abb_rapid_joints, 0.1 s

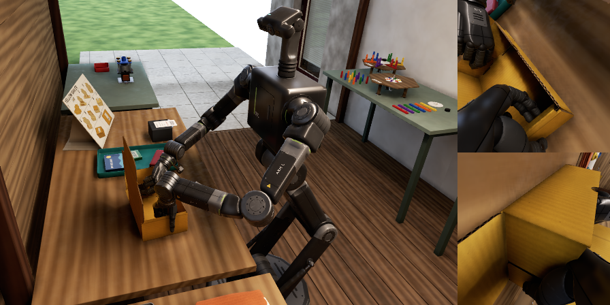R joints 21 37 -47 97 34 -22 -74, 517 -134 846, 89 -5 -45, -2 99 -16, 0, tips 17 37 124, 27 50 124, 6 49 123, -10 43 56, -22 41 51. L joints 45 25 -57 82 65 -76 -49, 445 91 830, 1 25 -97, 2 97 25, 32, tips 15 -24 124, 24 -72 125, 6 -70 125, -10 -40 66, -21 -39 59. Torso joints 373. Base. Camera 656 1136 1728, -33 -81 -48, -94 35 5
T_ROB_R: MoveAbsJ [20.8,37.4,-47.4,96.6,34.4,-21.9,-73.9], vmax, fine, tool0;
T_ROB_R: g_MoveTo 0.0;
T_ROB_R: Set_thumb [16.5,37.3,124.1];
T_ROB_R: Set_index [27.1,50.1,124.0];
T_ROB_R: Set_middle [6.0,48.5,122.7];
T_ROB_R: Set_ring [-10.5,42.6,55.7];
T_ROB_R: Set_little [-22.0,41.4,50.6];
T_ROB_L: MoveAbsJ [44.9,24.8,-57.4,82.1,65.5,-76.5,-48.6], vmax, fine, tool0;
T_ROB_L: g_MoveTo 32.1;
T_ROB_L: Set_thumb [15.1,-23.9,124.1];
T_ROB_L: Set_index [23.7,-71.6,124.9];
T_ROB_L: Set_middle [6.1,-70.4,124.7];
T_ROB_L: Set_ring [-10.2,-40.1,66.4];
T_ROB_L: Set_little [-21.4,-39.4,58.6];
Set_torso [373.3];
Set_base [0.0,0.0,0.0];

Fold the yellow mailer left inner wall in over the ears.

T_ROB_R: MoveAbsJ [20.2,37.0,-47.8,94.5,33.6,-19.1,-75.0], vmax, fine, tool0;
T_ROB_R: Set_thumb [19.9,73.2,105.6];
T_ROB_R: Set_index [20.0,37.0,117.4];
T_ROB_R: Set_middle [5.1,37.1,115.2];
T_ROB_R: Set_ring [-10.7,42.8,55.5];
T_ROB_R: Set_little [-21.6,41.4,50.5];
T_ROB_L: MoveAbsJ [45.3,24.2,-58.3,81.7,64.4,-77.1,-48.1], vmax, fine, tool0;
T_ROB_L: g_MoveTo 0.0;
T_ROB_L: Set_thumb [17.1,-49.2,116.5];
T_ROB_L: Set_index [22.7,-57.6,122.0];
T_ROB_L: Set_middle [6.1,-58.6,121.2];
T_ROB_L: Set_ring [-10.2,-40.4,64.1];
T_ROB_L: Set_little [-21.2,-39.4,56.5];
Set_base [0.0,-0.1,0.0];
